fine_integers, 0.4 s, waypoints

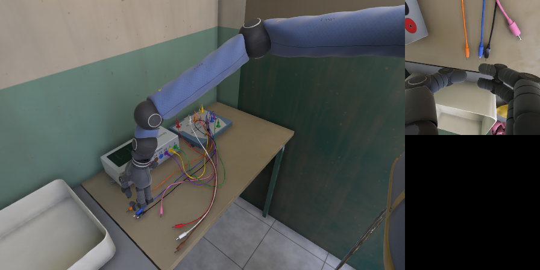R 844 191 85, 21 28 -94, -98 12 -18, 19, tips 0 -22 158, 15 20 160, -15 20 160. Base. Camera 309 452 778, 48 -64 -60, -81 -59 -2
84353,19064,8532,-18724,20674,1021,1918,0,-2161,15839,1517,1990,16001,-1517,2022,15994,0,0,0

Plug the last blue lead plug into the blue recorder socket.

84253,19756,8234,-19016,20083,1000,1918,0,-2154,15840,1517,2045,15997,-1517,2033,15986,-1,0,3
